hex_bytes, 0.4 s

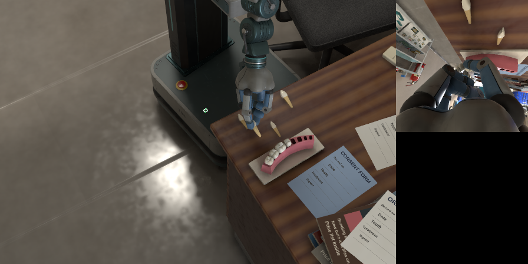R 100 1629 919, -3 75 -66, 89 -28 -36, 0, tips 0 22 128, 17 0 160, 0 -18 96, -17 0 160. Base. Camera 1737, -3 88 48, 100 3 0

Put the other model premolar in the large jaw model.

82390D7B69F87D34D2FFF800800800800800800800800800800800800800800800
